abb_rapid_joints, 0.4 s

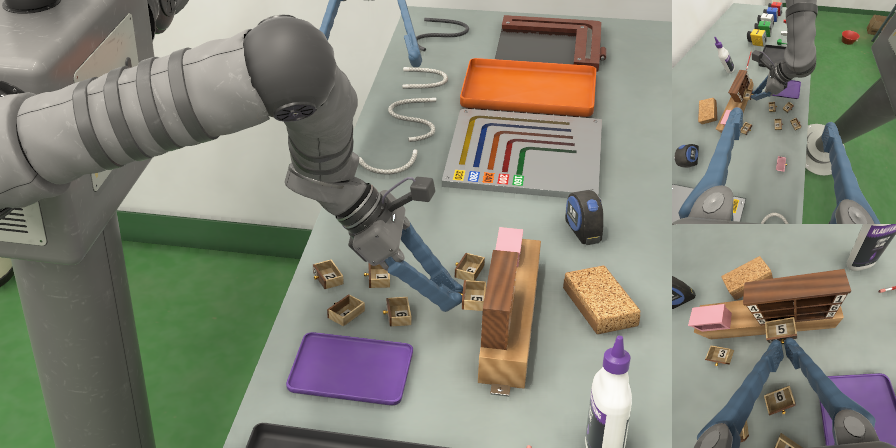R joints 113 -5 -134 113 -150 71 113, 524 45 58, 66 5 -75, 7 -100 0, 4. L joints 4 79 16 126 -78 90 -78, 370 259 291, 12 -77 -63, -99 -6 -11, 124. Camera 661 -1139 982, -20 80 -56, 98 22 -3
T_ROB_R: MoveAbsJ [112.6,-5.2,-134.2,112.6,-149.8,71.0,113.5], vmax, fine, tool0;
T_ROB_R: g_MoveTo 3.6;
T_ROB_L: MoveAbsJ [4.1,79.2,16.2,126.1,-78.0,89.6,-78.2], vmax, fine, tool0;
T_ROB_L: g_MoveTo 124.0;

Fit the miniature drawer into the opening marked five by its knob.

T_ROB_R: MoveAbsJ [112.5,-5.1,-134.2,112.3,-149.7,70.8,113.2], vmax, fine, tool0;
T_ROB_R: g_MoveTo 0.2;
